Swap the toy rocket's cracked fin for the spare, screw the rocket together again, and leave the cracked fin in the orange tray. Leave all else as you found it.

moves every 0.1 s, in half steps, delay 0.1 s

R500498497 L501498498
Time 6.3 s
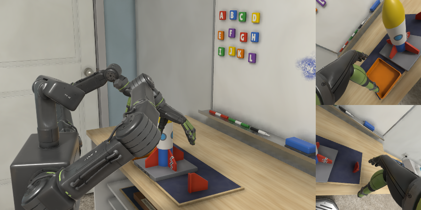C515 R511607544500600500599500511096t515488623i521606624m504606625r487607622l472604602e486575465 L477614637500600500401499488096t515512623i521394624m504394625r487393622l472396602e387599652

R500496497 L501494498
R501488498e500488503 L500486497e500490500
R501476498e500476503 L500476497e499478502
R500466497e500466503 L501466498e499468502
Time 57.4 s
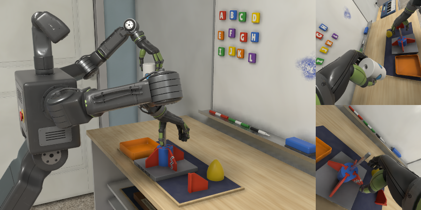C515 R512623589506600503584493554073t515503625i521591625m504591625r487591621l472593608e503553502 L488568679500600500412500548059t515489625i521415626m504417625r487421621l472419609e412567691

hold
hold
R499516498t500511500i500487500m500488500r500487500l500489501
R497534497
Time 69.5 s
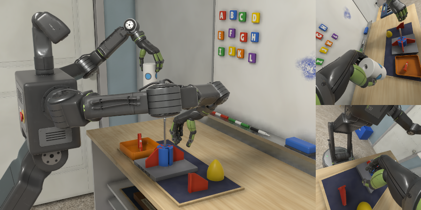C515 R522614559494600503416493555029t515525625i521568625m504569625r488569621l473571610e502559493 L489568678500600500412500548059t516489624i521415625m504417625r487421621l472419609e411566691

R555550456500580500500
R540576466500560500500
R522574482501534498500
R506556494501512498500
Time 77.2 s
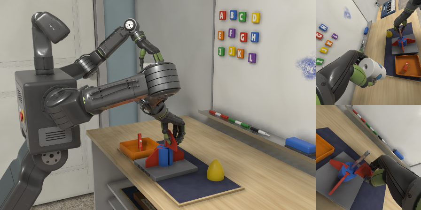C515 R512623588505600506581493559002t515536624i520554626m504554625r487551622l472551610e501547501 L489568678500600500412500548059t515489624i521414625m504417625r487421621l472419609e411566691

R501506498505498504500
R501506498503498503500 Lt499486499
R499504498501498502500
R498504499
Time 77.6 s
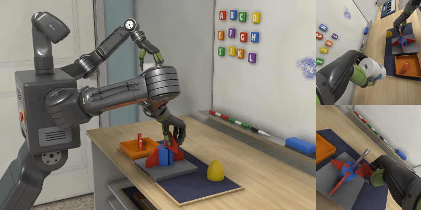C515 R512625588502600509579493560002t515536624i520554626m504554625r487551622l472551610e501549498 L489568678500600500412500548059t515489624i521414625m504417625r487421621l472419609e411566691

R498504499
R499502498
R499502498
R499504498
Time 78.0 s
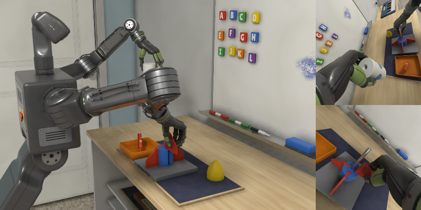C515 R512626589501600509579494561002t515536624i520554626m504554625r487551622l472551610e501550498 L489568678500600500412500548059t514489624i521415625m504416625r487421621l472419609e411566691

R498504499
R498504499
R499506498
R499506498
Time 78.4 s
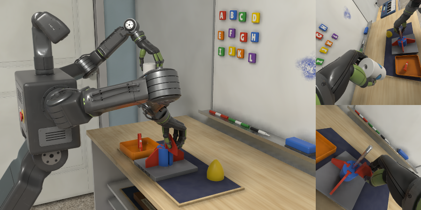C515 R512627589501600509579494561002t515536624i520554626m504554625r487551622l472551610e502551499 L489568678500600500412500548059t514489624i521415625m504416625r487421621l472419609e411566691

Lt502486499
hold
hold
R496506499499504498500
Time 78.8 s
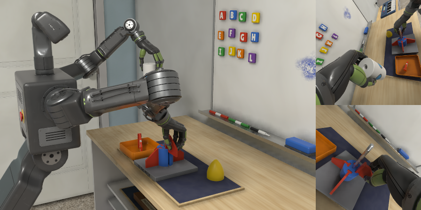C515 R512629589501600509579494561002t515536624i520554626m504554625r487551622l472551610e502552499 L489568678500600500412500548059t515489624i521414625m504416625r487421621l472419609e411566691

R496516499497506497500
R496526499
R498532499500502500500
R498536499
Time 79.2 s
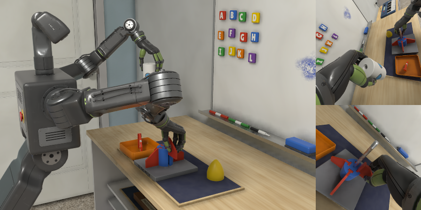C515 R512632589503600507581494559002t515536624i520554626m504554625r487551622l472551610e503554501 L489568678500600500412500548059t516489624i521414625m504416625r487421621l472419609e411566691

R497536497
R497534497
R498532499e506540500
R498524499e504536499 Lt499486499
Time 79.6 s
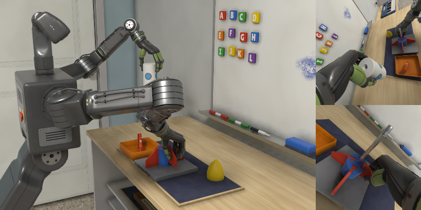C515 R512640588502600507581494558002t515536624i520554626m504554625r487551622l472551610e505559503 L489568678500600500412500548059t516489624i521414625m504416625r487421621l472419609e411566691

R499514498
R499504498
hold
hold
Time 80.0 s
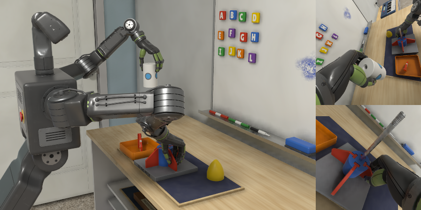C515 R512644589503600508581493558002t514536624i520554626m504554625r487551622l472551610e505564502 L489568678500600500412500548059t515489624i521414625m504416625r487421621l472419609e411566691

hold
Rt500507498i500495498m500499500
R499502498500502500500t500501500i500500501m500500501r500500501
Rt500498500i500502500m500502500r500502500l500502500
Rt500496500i500504500m500505500r500505500l500505500
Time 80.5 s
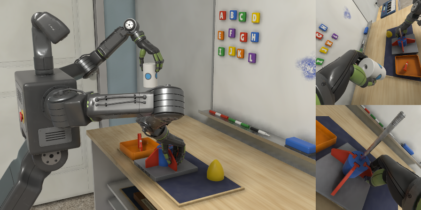C515 R512644589503600508581493558004t515535625i520555626m504554626r487552622l472551610e505564503 L489568678500600500412500548059t514489624i521414625m504416625r487421621l472419609e411566691

Rt500490499i500514500m500513499r500516499l500514500
R498496499t500478499i500524499m500522500r500524500l500526500 L498498493t501486499
R496474499t500470500i500531499m500526500r501527500l500529500 L502500471
R496452499500498500500t500470500i500530499m500528501r501529501l500527498 L508502446
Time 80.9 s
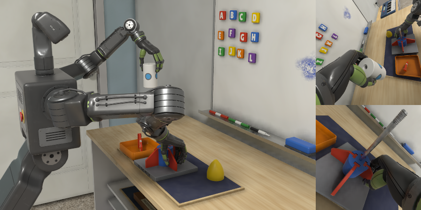C515 R512644589503600507581494558036t515521624i520573626m504571625r487571622l472571610e505564503 L489568678500600500412500548059t514489624i521415625m504416625r487421621l472419609e411567691

R499440498m500522500l500521495 L514504414
R501436496r500515499 L518506395
R506430495m500506499 L521508383
R517432493l500503499 L522508381
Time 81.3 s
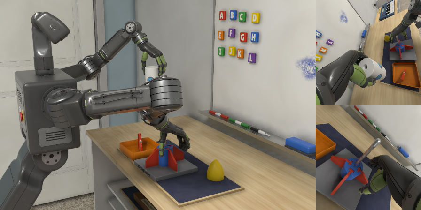C515 R512631589502600508581494558086t514496624i520598625m504596626r488596622l472597606e503557500 L492570659500600500412500548059t515489624i521414625m504416625r487421621l472419609e415568689

R553464485496502501500 L522508381
R589500475495504503500e495496490 L521508383
R606520470495506503500e499504496 L524508382
R607522470496506501500 L522508381
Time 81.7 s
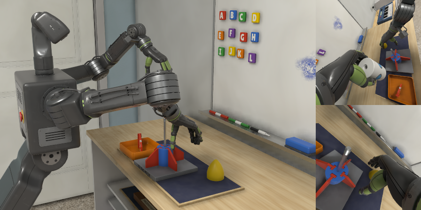C515 R526626585501600505582496557087t515495624i520598625m504598625r488599622l472599605e501553496 L497572633500600500412500548059t515489624i521414625m504416625r487421621l472419609e426568682

R601522470494504500500 L519508383
R592520472496504501500 L518508386e552486447
R574514479496502501500e508522509 L517512398
R552508487498502499500e508530507 L512518420
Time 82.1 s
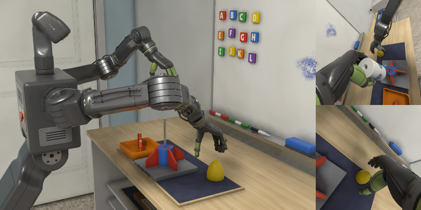C515 R548631578500600501584500554087t515495624i520598625m504598625r488599622l472599605e502555497 L502575608500600500412500548059t515489624i521414625m504416625r487421621l472419609e438565671

R525504495 L505526456500500500500
L500528487
R495496503 L495518503
R495496503498500499500
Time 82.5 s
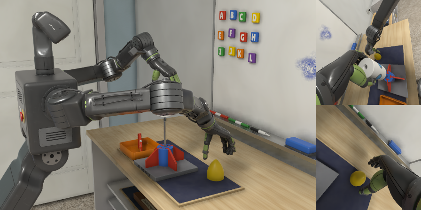C515 R553632577500600501584500554087t515495624i520598625m504598625r488599622l472599605e503558497 L504581599500600500412500548059t515489624i521414625m504416625r487421621l472419609e443567666

hold
hold
hold
hold
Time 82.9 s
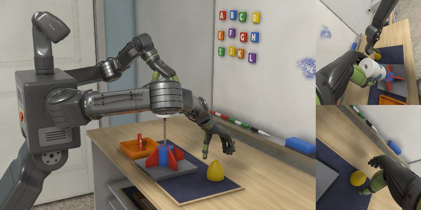C515 R553632577500600500584500554087t515495624i520598625m504598625r488599622l472599605e503558497 L504581599500600500412500548059t515489624i521414625m504416625r487421621l472419609e443567666

Lt502486499
hold
hold
hold
L497498503
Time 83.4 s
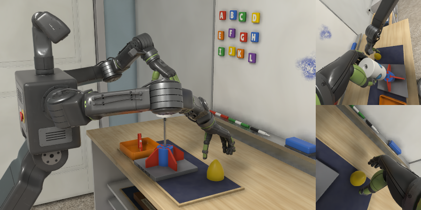C515 R553632577500600500584500554087t515495624i520598625m504598625r488599622l472599605e503558497 L504581600500600500412500548059t516489625i521414625m504416625r487421621l472419609e443567666

R495498503
L495498503
hold
R498496501
hold
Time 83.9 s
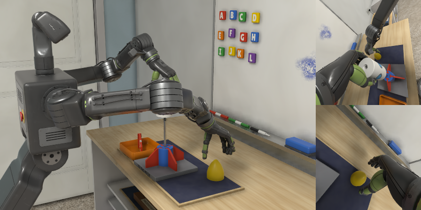C515 R553632577500600500584500554087t515495624i520598625m504598625r488599622l472599605e503558498 L504581600500600500412500548059t516489625i521414625m504416625r487421621l472419609e442567666

L498498501t499486499
L499502502
L501506502
L501506502
L499506502
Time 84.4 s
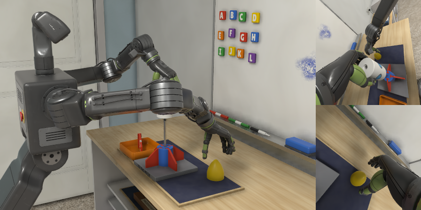C515 R553632577500600500584500554087t515495624i520598625m504598625r488599622l472599605e503558498 L504582600500600500412500548059t515489625i521414625m504416625r487421621l472419609e442568666

L498508501
L496508501
L496508501
L496508501
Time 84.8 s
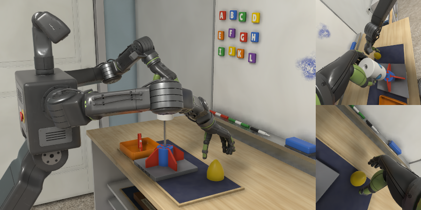C515 R553632577500600500584500554087t515495624i520598625m504598625r488599622l472599605e503558498 L504584600500600500412500548059t515489625i521414625m504416625r487421621l472419609e442569667

L498508501
L498508499
L498508499
L498506501
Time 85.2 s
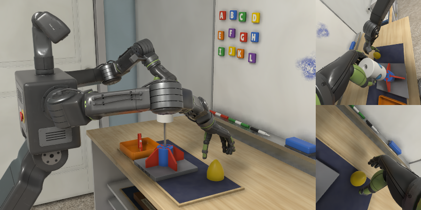C515 R553632577500600500584500554087t515495624i520598625m504598625r488599622l472599605e503558498 L504587600500600500412500548059t515489625i521415625m504416625r487421621l472419609e442571667

hold
hold
hold
R498514499t500506500i501494500m500495500r500495500l501497501 L496516501
R496532501 L498536501
